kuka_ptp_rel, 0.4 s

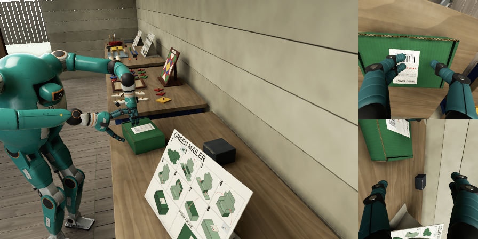R joints 75 64 -74 102 47 -13 39, 612 -92 975, 64 65 -41, 30 28 91, 126, tips 0 -75 146, 12 74 146, -12 75 146. L joints 84 39 -65 78 80 -92 8, 538 110 896, 0 2 -100, -68 73 1, 50, tips 0 34 146, 12 -33 147, -12 -34 147. Torso joints 471. Base. Camera 1165 -1056 1500, -27 87 -42, 96 28 -3

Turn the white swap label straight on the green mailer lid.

R: PTP_REL {A1 0.05, A2 0.01, A3 -0.14, A4 -0.08, A5 0.12, A6 0.11, A7 -0.06}
R: GRIP(126.0)
L: PTP_REL {A1 0.79, A2 10.81, A3 4.42, A4 15.19, A5 5.85, A6 -5.87, A7 -2.14}
L: GRIP(126.1)
L: SET_thumb({thumb_x 0.0, thumb_y 31.8, thumb_z -0.7})
L: SET_index({index_x 0.0, index_y -30.9, index_z -0.6})
L: SET_middle({middle_x 0.0, middle_y -30.0, middle_z -0.8})
